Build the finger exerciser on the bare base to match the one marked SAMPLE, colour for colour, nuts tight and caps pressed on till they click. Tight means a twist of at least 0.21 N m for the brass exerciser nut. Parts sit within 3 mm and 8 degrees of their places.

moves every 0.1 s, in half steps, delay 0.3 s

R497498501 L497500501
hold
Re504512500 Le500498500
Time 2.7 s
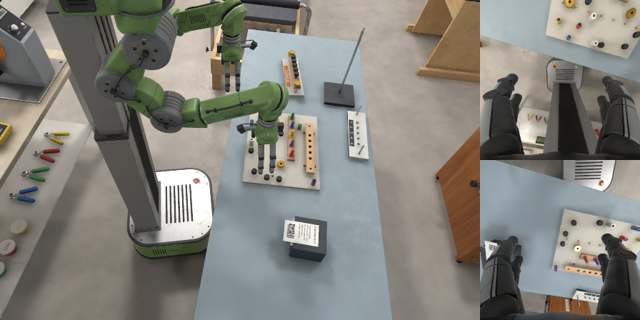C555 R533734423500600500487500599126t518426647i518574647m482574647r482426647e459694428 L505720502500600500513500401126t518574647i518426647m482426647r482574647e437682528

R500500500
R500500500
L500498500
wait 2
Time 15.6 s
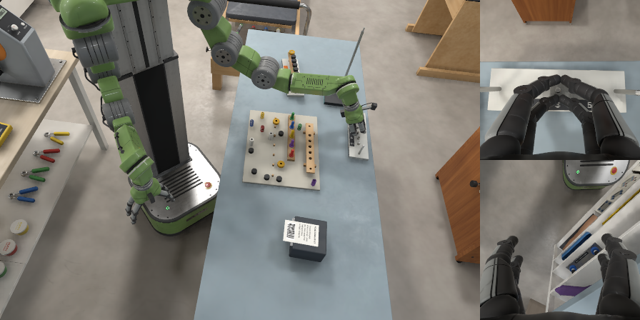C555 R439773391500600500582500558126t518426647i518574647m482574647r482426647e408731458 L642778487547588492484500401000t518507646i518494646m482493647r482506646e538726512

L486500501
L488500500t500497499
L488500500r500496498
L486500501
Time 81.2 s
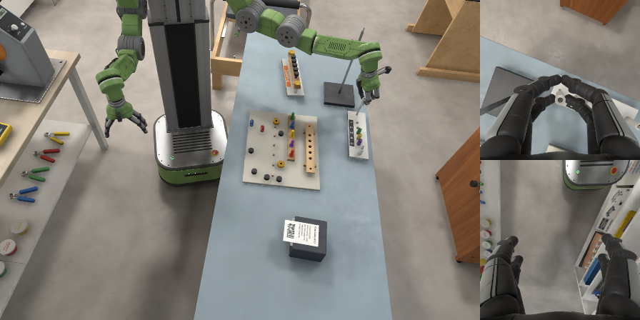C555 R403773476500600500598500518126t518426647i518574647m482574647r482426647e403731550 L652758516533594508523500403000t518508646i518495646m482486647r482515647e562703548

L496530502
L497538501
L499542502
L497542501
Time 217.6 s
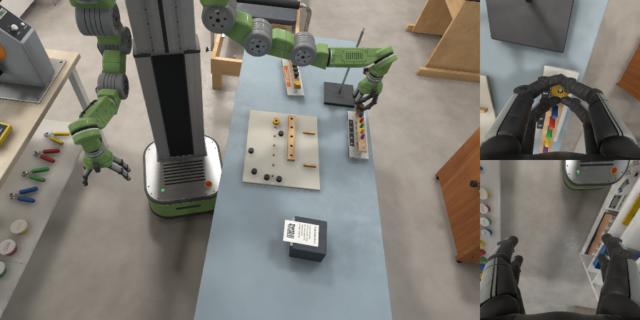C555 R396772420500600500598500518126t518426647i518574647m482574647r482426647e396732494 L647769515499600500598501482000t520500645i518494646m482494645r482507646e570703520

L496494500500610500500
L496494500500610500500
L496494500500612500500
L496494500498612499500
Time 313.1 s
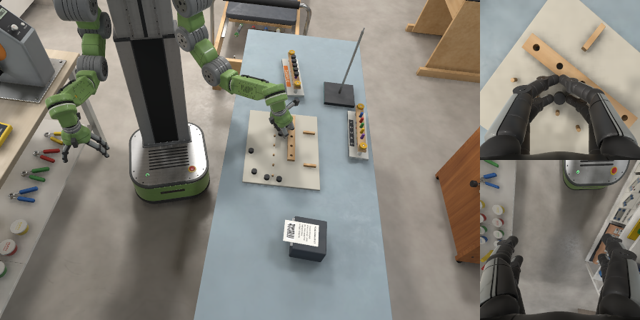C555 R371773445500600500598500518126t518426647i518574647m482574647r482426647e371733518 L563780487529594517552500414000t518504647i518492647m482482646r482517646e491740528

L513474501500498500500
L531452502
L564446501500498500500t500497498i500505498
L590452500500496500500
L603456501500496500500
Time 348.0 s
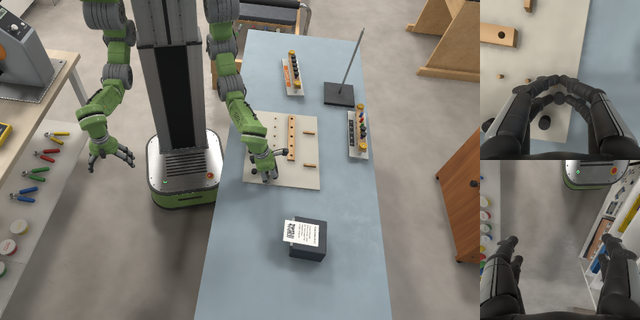C555 R397773434500600500598500518126t518426647i518574647m482574647r482426647e398733508 L546779430534594501503500400000t518505646i518493646m482482646r482516646e505737502

L542456528500490500500
L566472542500482500500
L582480551500478500500t500497499
L587482554502478501500
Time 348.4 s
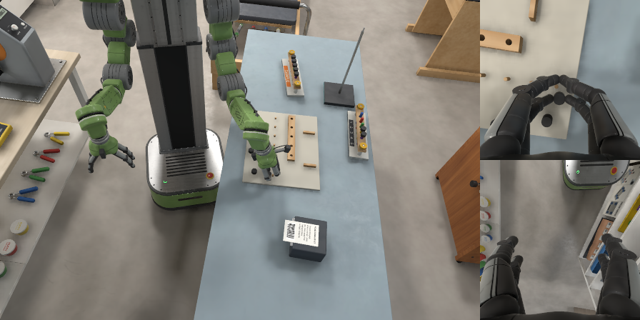C555 R397773434500600500598500518126t518426647i518574647m482574647r482426647e398733508 L548774431534594501503499400000t518505646i518492647m482482646r482516646e506736503

L589482555503476499500i500505498
L589482555501476498500
L588482556501478498500
L588480556500478500500
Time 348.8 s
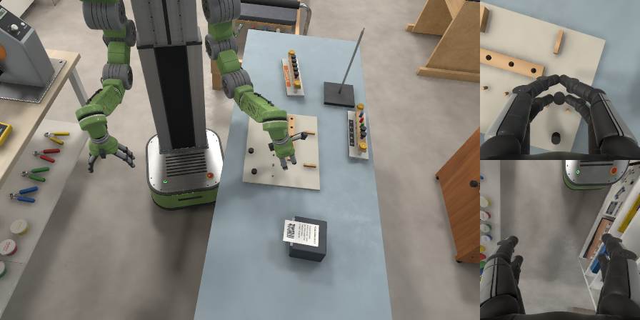C555 R397773434500600500598500518126t518426647i518574647m482574647r482426647e398733508 L567769443533594507520500402000t518505646i518492647m482482646r482516646e514733504

L588480556500478500500
L589482555501478498500i500504498
L589482555501478498500t500498499
L589480555499478497500
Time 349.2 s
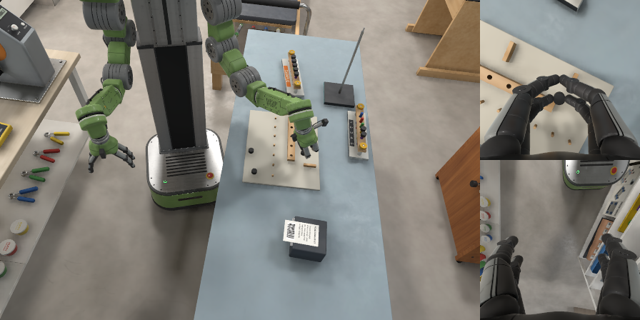C555 R397773434500600500598500518126t518426647i518574647m482574647r482426647e398733508 L584766453531594512534500406000t518505646i518492647m482482646r482516646e521730505

L588482556499478497500t500498498
L586480555499478497500
L586480555501478498500
L587480554501478498500
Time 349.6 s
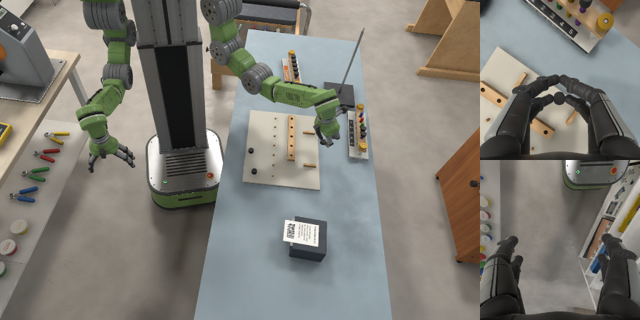C555 R397773434500600500598500518126t518426647i518574647m482574647r482426647e398733508 L606762466529594518551500414000t518505646i518492646m482482646r482516646e535725505

L587480554498478499500
L589480555499478497500
L584480554499480497500
L580482550499480497500
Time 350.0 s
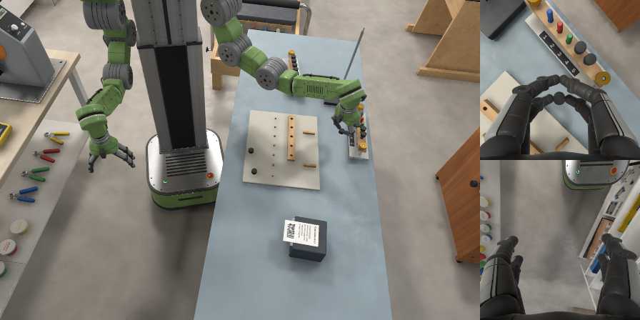C555 R397773434500600500598500518126t518426647i518574647m482574647r482426647e398733508 L623759477526594522564501423000t518506646i518493646m482482646r482516646e545719505

L555500536499486497500
L530516519499492497500
L509514508
L502502501
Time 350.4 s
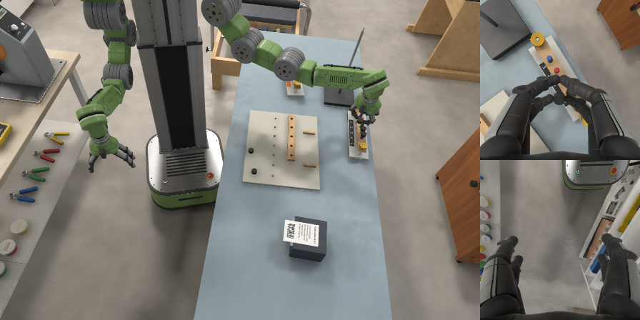C555 R397772434500600500598500518126t518426647i518574647m482574647r482426647e398733508 L642755488522594526575501434000t518506646i518493646m482482646r482516646e560708506

hold
hold
hold
hold
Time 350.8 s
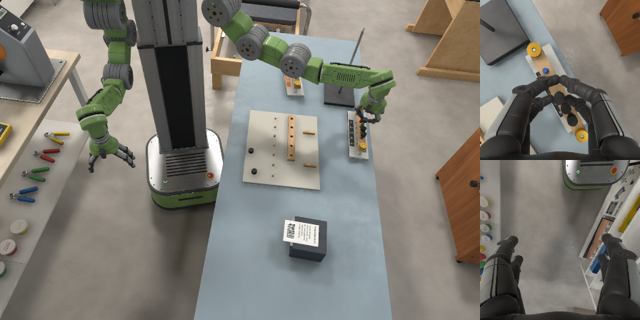C555 R397773434500600500598500518126t518426647i518574647m482574647r482426647e398733508 L646758491521594527578500437000t518506646i518493646m482482646r482516646e563706507

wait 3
L495496502
hold
L495496502
Lt500498499
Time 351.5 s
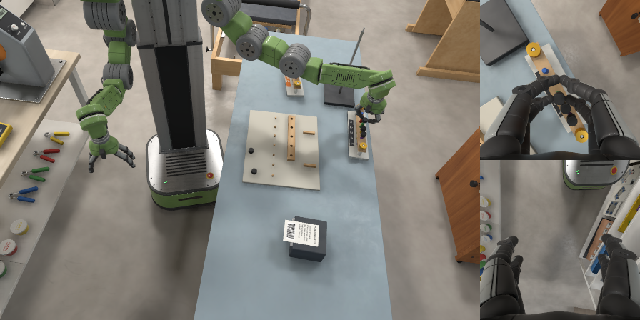C555 R397773434500600500598500518126t518426647i518574647m482574647r482426647e398733508 L646758491522594527577500437000t518506646i518493646m482482646r482516646e563706507

hold
hold
hold
hold
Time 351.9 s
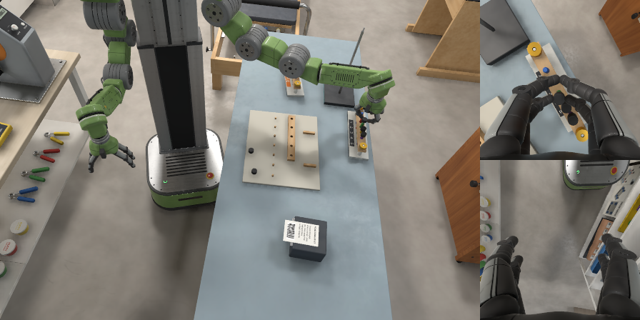C555 R397773434500600500598500518126t518426647i518574647m482574647r482426647e398733508 L646758491522594527577500437000t518506646i518493646m482482646r482516646e562706507

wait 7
L498502503
L498506503
L498512503
L499518502
L499518502
L497514501
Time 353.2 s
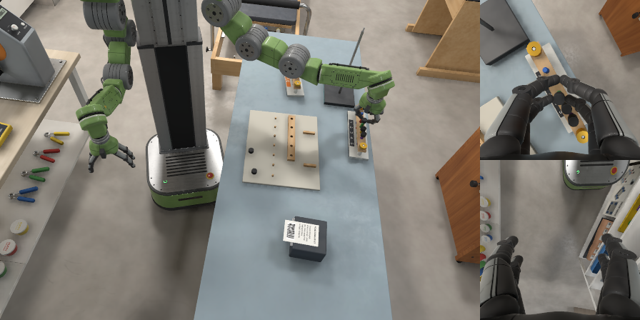C555 R397773434500600500598500518126t518426647i518574647m482574647r482426647e398733508 L646759491522594527577500437000t518506646i518493646m482482646r482516646e562707507

L496508502
hold
hold
hold
